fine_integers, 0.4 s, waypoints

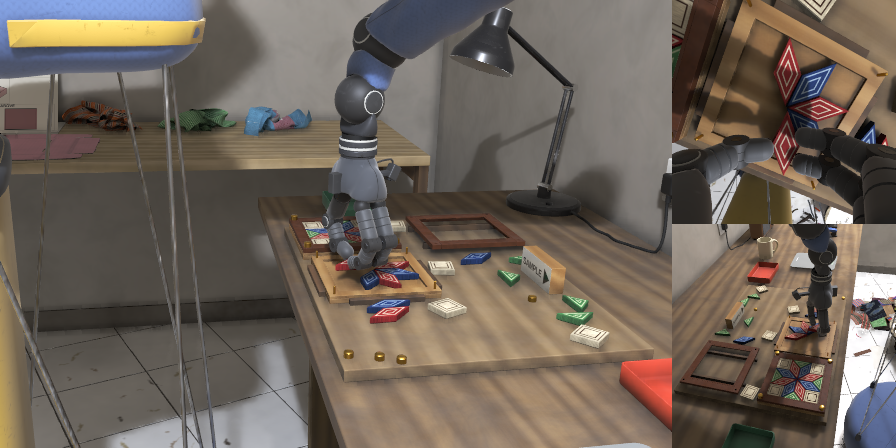R 440 55 57, 0 -1 -100, 23 -97 1, 20, tips 0 -22 159, 15 20 160, -15 20 160. Camera 3 -1044 497, 33 89 -30, 94 -34 3
44018,5481,5710,31143,3691,-41,1989,0,-2208,15858,1517,2046,16014,-1517,2016,15997

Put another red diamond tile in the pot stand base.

43914,5606,5429,31198,3680,-76,485,0,-1750,15653,1517,1661,15813,-1517,1735,15876
